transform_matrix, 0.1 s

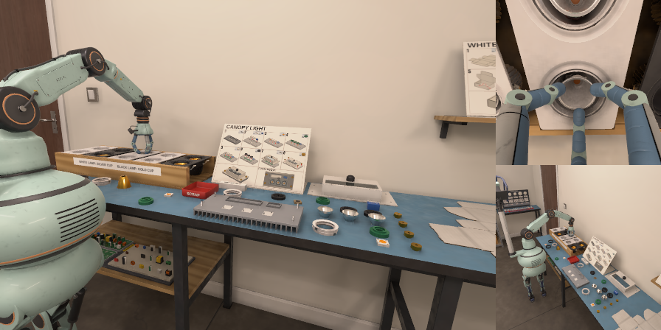R 52 -647 903, 1 0 -100, 85 -53 0, 40, tips 0 -29 146, 23 13 146, -24 15 146. Base. Camera -854 478 1150, 28 -93 -22, -96 -29 3
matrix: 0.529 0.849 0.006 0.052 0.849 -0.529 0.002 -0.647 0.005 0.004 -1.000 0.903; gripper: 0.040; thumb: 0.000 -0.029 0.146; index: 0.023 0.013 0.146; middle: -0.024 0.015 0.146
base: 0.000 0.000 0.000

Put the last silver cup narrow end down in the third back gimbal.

matrix: 0.529 0.849 0.006 0.052 0.849 -0.529 0.002 -0.647 0.004 0.004 -1.000 0.903; gripper: 0.044; thumb: 0.000 -0.030 0.147; index: 0.026 0.015 0.147; middle: -0.026 0.015 0.146
